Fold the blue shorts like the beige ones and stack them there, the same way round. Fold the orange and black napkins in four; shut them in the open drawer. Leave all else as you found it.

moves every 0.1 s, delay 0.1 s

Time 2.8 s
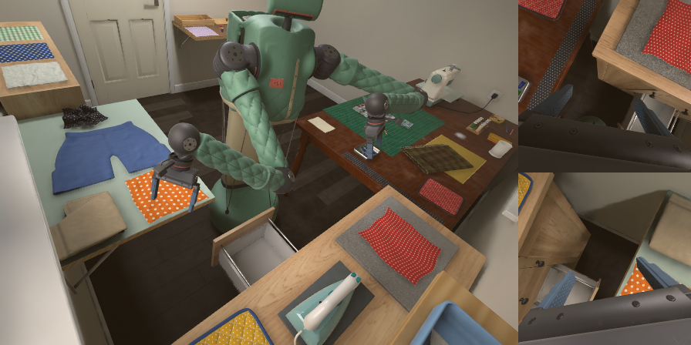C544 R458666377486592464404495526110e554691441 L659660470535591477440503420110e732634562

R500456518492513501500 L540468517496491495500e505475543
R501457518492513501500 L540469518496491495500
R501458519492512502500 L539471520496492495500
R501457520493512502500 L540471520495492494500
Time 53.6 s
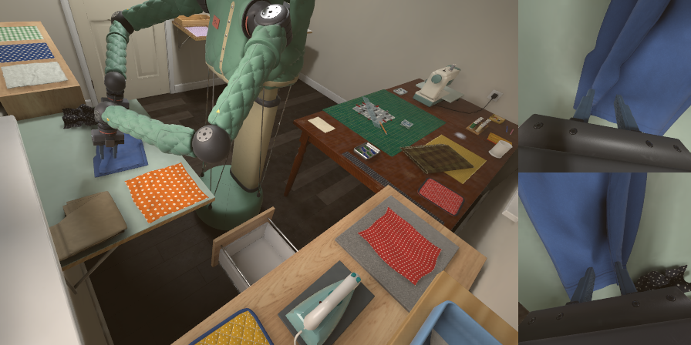C544 R354709522483598490416480449036e337629649 L369710462483598490584520550036e486627407

R500506499 L500505499
L501500500
hold
hold
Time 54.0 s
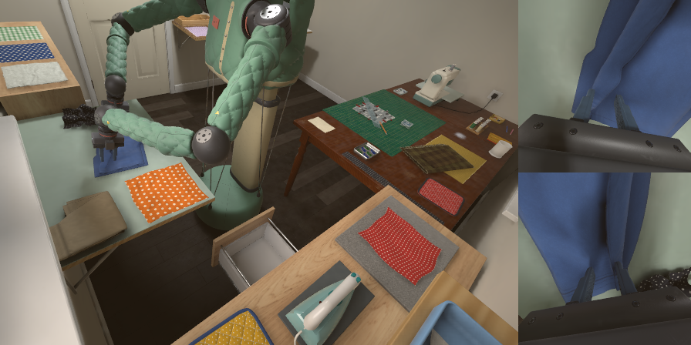C544 R354712522483598490416480449036e337631648 L368712462483598490584520551036e486629408

R501499500
hold
R501499499
hold
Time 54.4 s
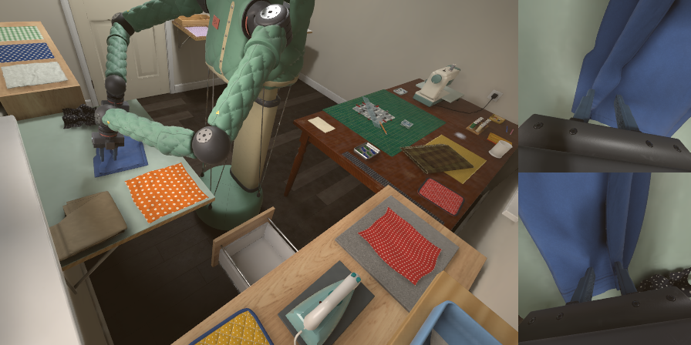C544 R354712522483598490416480449036e337631648 L368712462483598490584520551036e485629408

hold
hold
R498498498499500500500 L498498498499500500500
R494498496 L493498495
R490499494 L489498493
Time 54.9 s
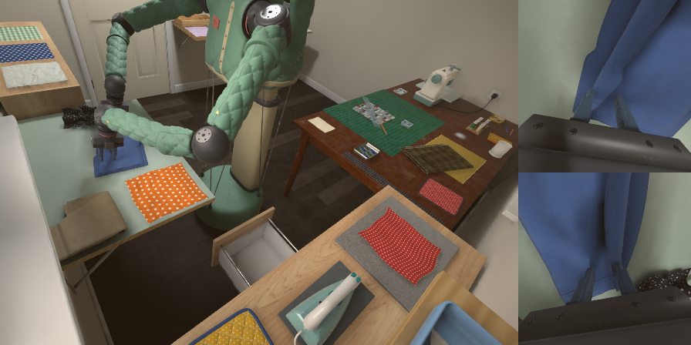C544 R353712521483598489416480449036e337631648 L367712462483598489584520550036e485629408

R489498492 L488499492500499500500
R488498492e496497489 L487499491e486497505
R487497492 L487499491
R487498492 L487497492
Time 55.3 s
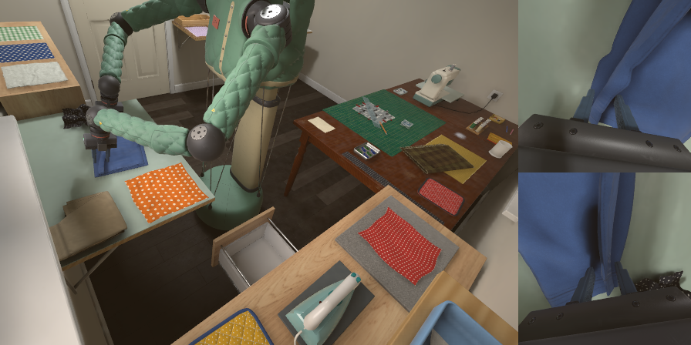C544 R347712518483598489416480449036e336630646 L361712458483598489584520551036e481628409

R488498492 L487497491
R488497492 L487497491499500500500
R487497492 L487498490
R487498492 L487498491
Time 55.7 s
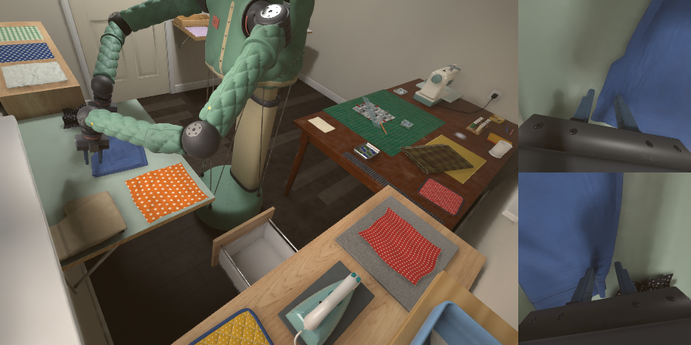C544 R341711515483598489416480449036e335629643 L355712454483598489584520551036e478627410

R487498491 L487498491
R487498491 L487498492
R488497492 L488498492
R490497494 L490497493
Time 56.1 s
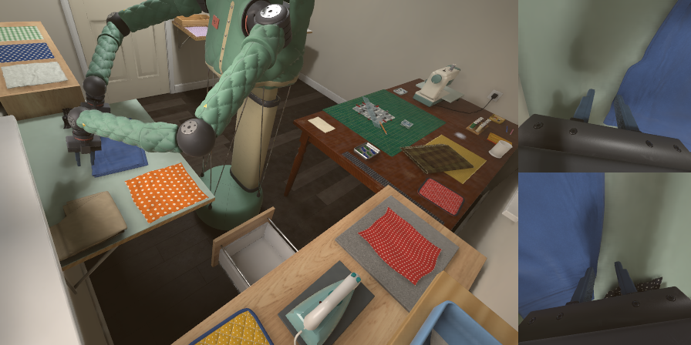C544 R336711511483598489416480449036e335629640 L349712451483598489584520551036e474626412

R493498495 L493497495
R497498497 L497498497
R500498499
L501498500
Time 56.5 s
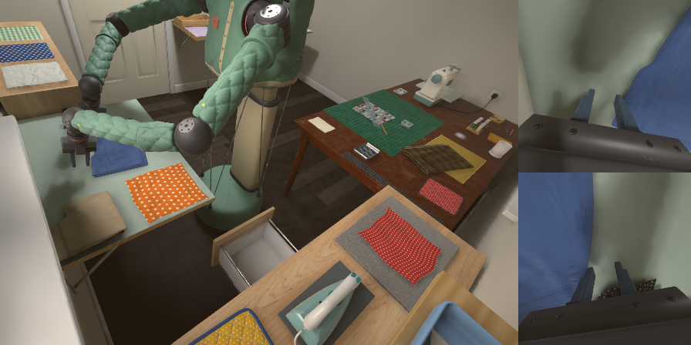C544 R333711509483598489416480449036e334629638 L346711449483598489584520551036e472626413

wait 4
R502498500
hold
hold
R501498500
hold
R502495502 L504496501501499500500
R503491504 L507491502501498499500
R505486508 L512485503501496499500
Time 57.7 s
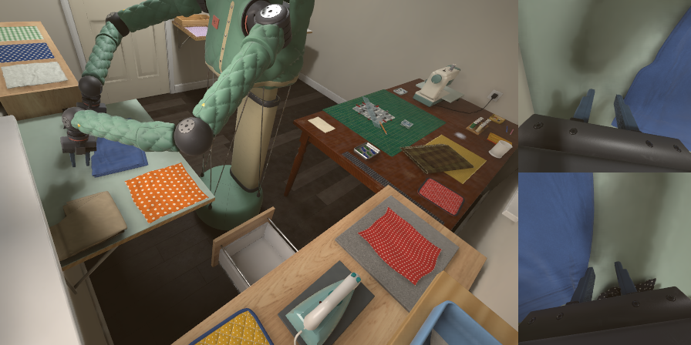C544 R333710510483598489416480449036e334628639 L347711449483598489583520551036e472626413

R507482511 L516480504502494499500
R509482513 L518479504502493498500e504494495
R509486513 L519479503502493498500e505493494
R510492514 L519480504502493498500
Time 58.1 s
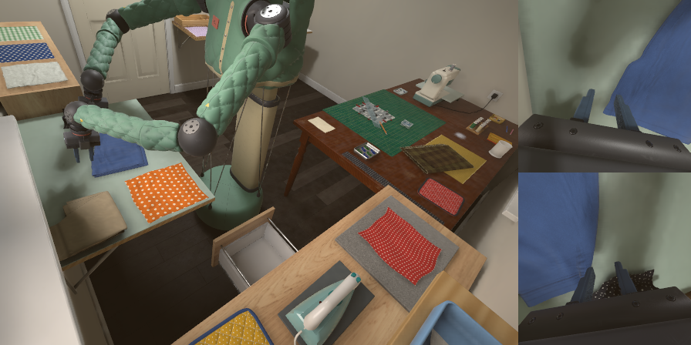C544 R335704514483598489416480449036e334626644 L352704450486599490580517558036e476623410

R511496515500500500500e500496509 L521482503502492498500
R514499516 L521481503502492499500
R516500518 L521482503502491499500
R517501520 L523483503503491499500
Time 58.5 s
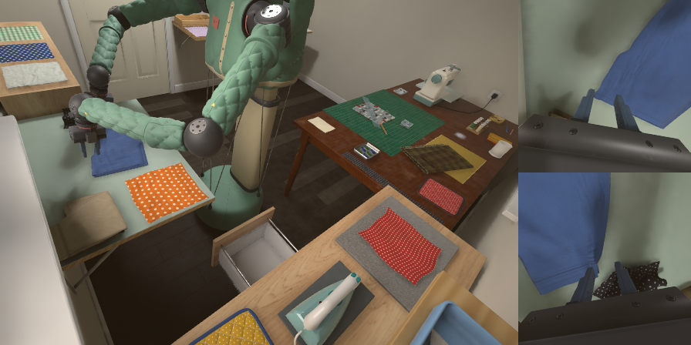C544 R339703520483598489416480449036e334623649 L360696452489599491573514567036e481621406

R516501518 L523484503503491499500
R514502515 L523483504502491499500
R510503510 L522483505502491499500
R506505506 L522485507502491499500
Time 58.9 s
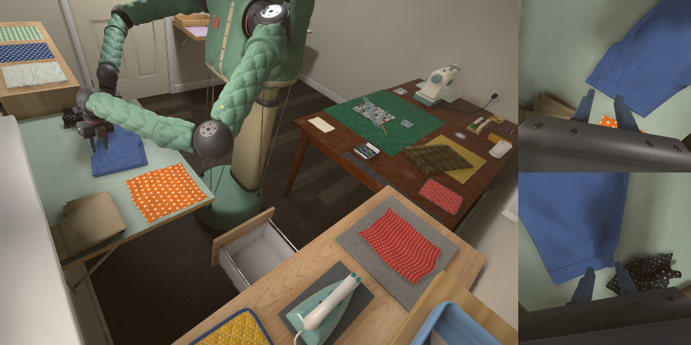C544 R345704528483598489416480449036e336623656 L369690453491599493563511577036e488620403

R502507503 L522485507502490498500
R501510501 L522485509502489498500e507498497
R500513500 L522485510502489498500e508497496
R500513500 L520487509502491499500
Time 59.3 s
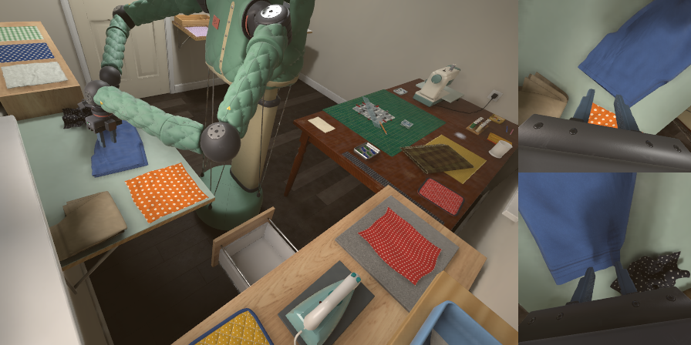C544 R346707529483598489416480449036e337624657 L378684457494600495552507585036e493619401

R500510500 L516490508502493499500
R500506499 L511493505502496499500
L505496502501498499500
hold
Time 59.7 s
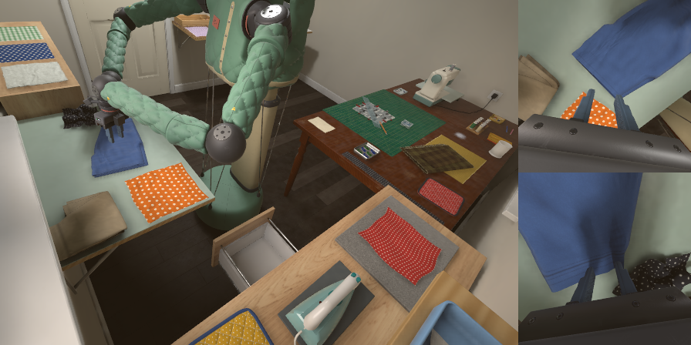C544 R346712529483598489416480449036e338627656 L384680460496600497543504590036e497619400

hold
L502499500
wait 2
L502498501
R501499500
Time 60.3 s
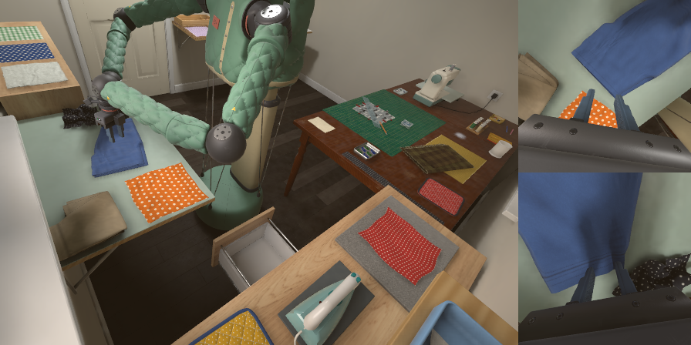C544 R346712529483598489416480449036e338627656 L384680460496600497542504591036e497619400

L502499500
hold
hold
R496498497 L505496503500498500500
R490498493 L509493506501495500500
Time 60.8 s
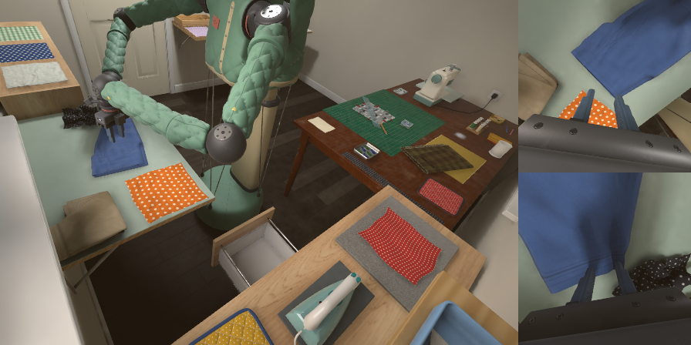C544 R346712529483598489416480449036e338627656 L385680460496600497542504591036e497619400

R484498490 L513491508501492500500
R481499488 L515491509501491499500
R481498488 L516490511501490499500
R483498489e495498485 L515490511501490499500
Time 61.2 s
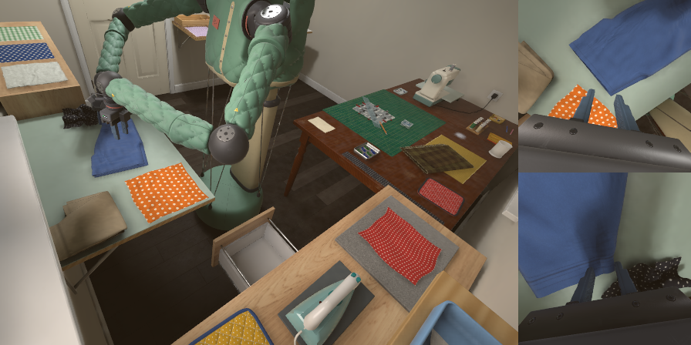C544 R339712525483598489416480449036e337627653 L389677463497600498533503594036e499619400

R486499491 L514490510501490499500
R488498492 L514490510501490499500
R491498494501498500500 L513492511501490499500
R493496495501496499500 L513492511501490499500
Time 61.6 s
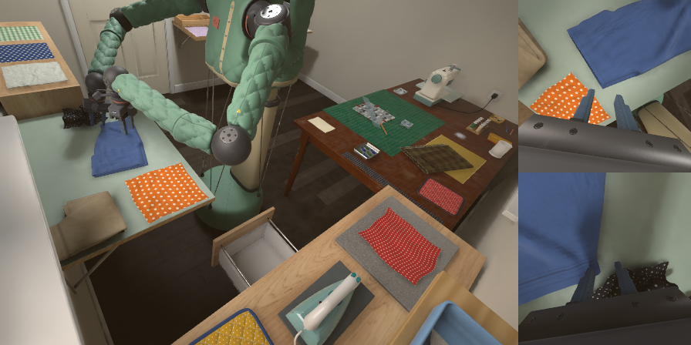C544 R333712521483598489416480449036e335626649 L394673468499600499519501598036e501620399

R495493496502495498500 L513492512501490499500
R496488497502494498500 L513492511500490500500
R497483497502492498500 L512493511500490500500
R497479497502492498500 L511493511500490500500
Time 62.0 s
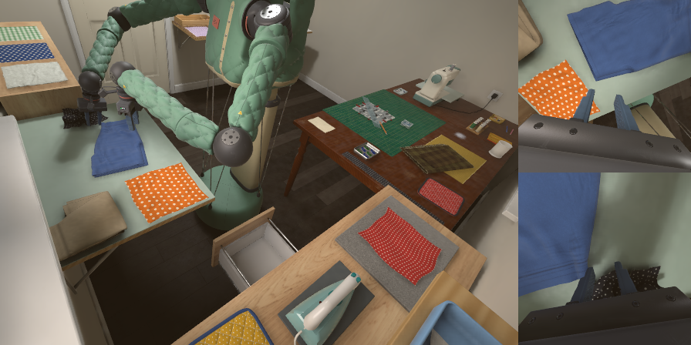C544 R330710519486599490419483443036e334624647 L399670473500600500504500600036e502621400

R498476497503493498500 L511493512500490500500
R499474498503493498500 L510494512500490500500e498502501
R501478499502494498500 L508495509500492500500
R501484500501496499500 L506496506500494500500
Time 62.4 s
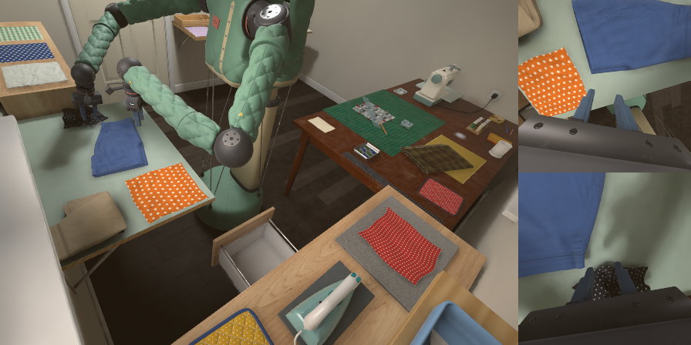C544 R329701518490599493426488434036e332619646 L403668477500600500489500599036e502623400

R501491500501498499500 L504497503
hold
R501498500 L502499501
hold
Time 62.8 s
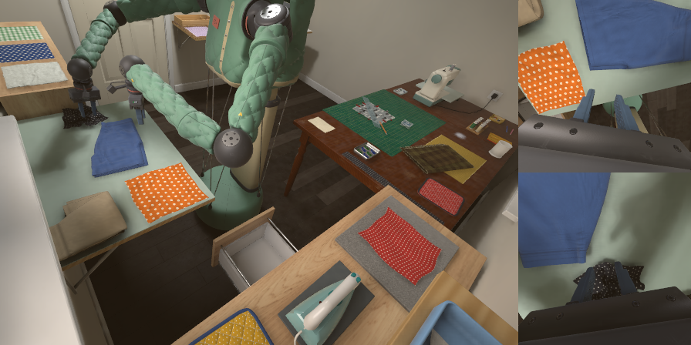C544 R328697518492599494428490431036e331617646 L405667479500600500484500599036e502623400

hold
hold
R501498499500496499510 L498499508500498501510
R502497498501492499500 L493500518500497501500
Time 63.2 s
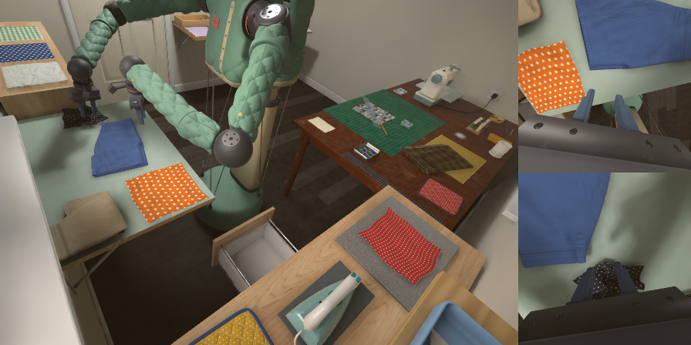C544 R328697518492600494429490431036e331617646 L405667479500600500484500599036e502623400

R502496497501489498500 L489502527500496502500
R503496497501486497500 L487503531499495503500
R503496498501485496500 L487505533499494503500
R504495498501484496500 L486506533499494503500
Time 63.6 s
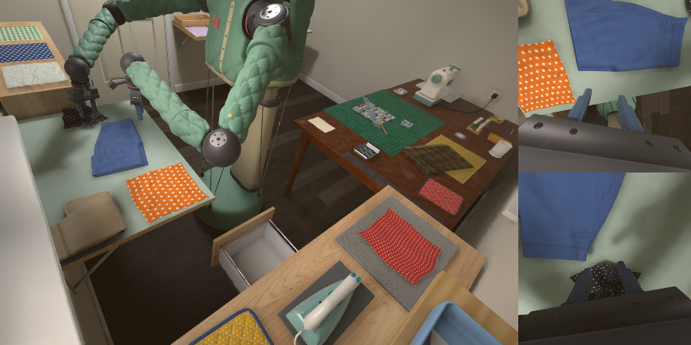C544 R329696517497600494442494419046e330616645 L399668491497600499477500597046e494627405

R504496499502485497500e496496489 L487507530499495503500
R504497499502485497500 L487508529499495503500e473512517
R504497499502485497500 L487510528499495503500e475512518
R504496499501485496500 L486511528499494503500e476513519
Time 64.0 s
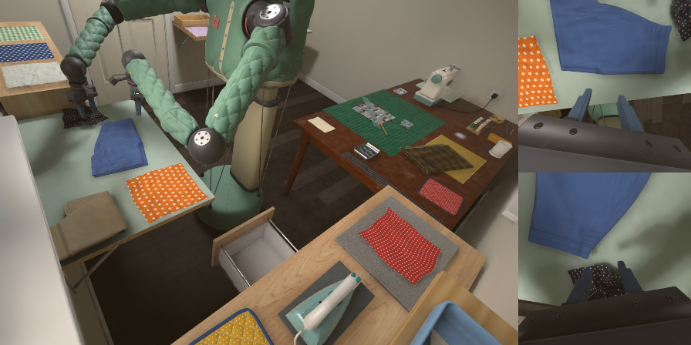C544 R330695517503600497461498408046e329614643 L393672503493600497470501595046e482634412

R505497500501485496500 L487512526499494503500
R505498501502485497500 L487512525499495503500
R505498500502485497500 L487513524499495503500
R505498500501485496500 L487515523500495503500
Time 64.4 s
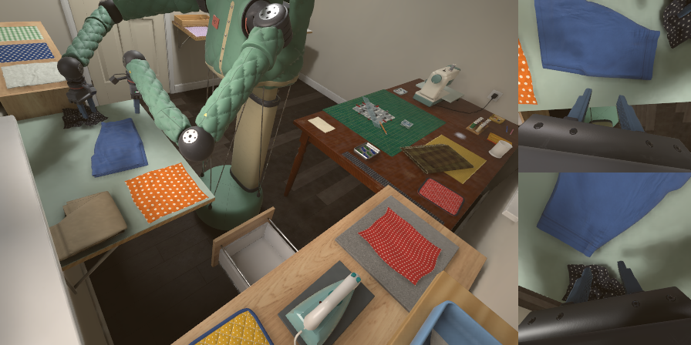C544 R331695517509600500482502402046e328613641 L386678514490599494462501593046e472639420

R505498501501485496500 L488515521500495503500
R506497502502485497500 L488515520499494504500
R506497501502485497500 L488515520499494504500
R506498501501485497500 L488516520499495503500
